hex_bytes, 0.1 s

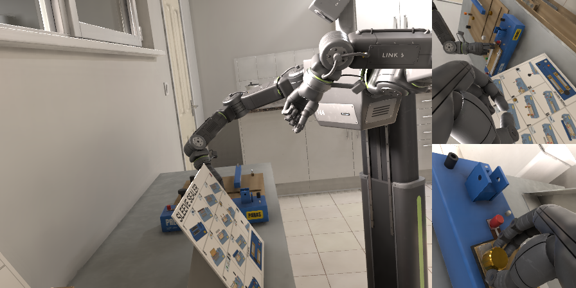R -54 449 1407, -1 100 0, 53 0 -85, 22, tips 12 22 104, 20 57 106, 5 56 105, -8 34 52, -18 32 47. L 162 167 920, -53 82 -22, 9 -21 -97, 0, tips 15 -31 91, 16 -48 92, 6 -37 62, -8 -34 56, -18 -33 50. Base. Camera 535, -2 18 98, 99 13 0

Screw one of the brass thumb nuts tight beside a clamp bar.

8008008007FC8018A1CC58008008008008008008008108018008008008008008007FF804804800800800FFF800800800800800800800800800800800800800800800800800800
